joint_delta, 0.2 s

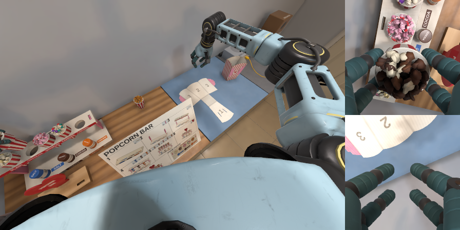R joints 87 39 -91 63 -98 72 122, 648 -289 240, 26 -1 -97, 11 99 2, 17, tips 19 -17 131, 19 17 131, -19 17 131, -19 -17 131. L joints 98 101 -95 90 98 -88 28, 364 565 280, 11 -14 -98, -78 -63 1, 41, tips 19 29 130, 19 -29 131, -19 -30 131, -19 30 131. Torso joints 801. Base. Head -13 62. Camera 116 -13 682, 46 -11 -88, -22 -97 0

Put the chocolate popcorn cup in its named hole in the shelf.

R500501500500500500500501t500500500i500500500m500500500r500500500 L460477452427513579441485t500493499i500513497m500513497r500487497 B500500500
